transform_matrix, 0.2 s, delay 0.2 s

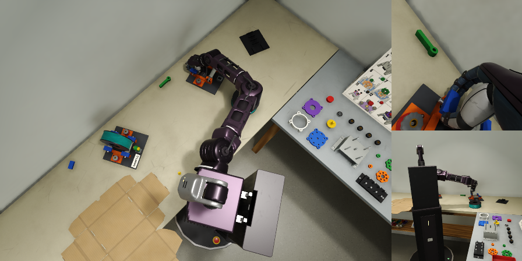R 281 -632 59, 0 0 -100, 97 -24 0, 34, tips 13 16 104, 20 62 106, 6 62 105, -8 34 51, -17 33 46. Base. Camera 80 50 1305, 8 -28 -96, -97 -25 -1
matrix: 0.238 0.971 0.004 0.281 0.971 -0.238 -0.001 -0.632 0.000 0.004 -1.000 0.059; gripper: 0.034; thumb: 0.013 0.016 0.104; index: 0.020 0.062 0.106; middle: 0.006 0.062 0.105; ring: -0.008 0.034 0.051; little: -0.017 0.033 0.046
base: 0.000 0.000 0.000

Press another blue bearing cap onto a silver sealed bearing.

matrix: 0.237 0.971 0.004 0.281 0.971 -0.237 -0.001 -0.632 0.000 0.004 -1.000 0.076; gripper: 0.019; thumb: 0.015 0.040 0.098; index: 0.019 0.049 0.103; middle: 0.005 0.050 0.102; ring: -0.008 0.035 0.048; little: -0.017 0.034 0.044
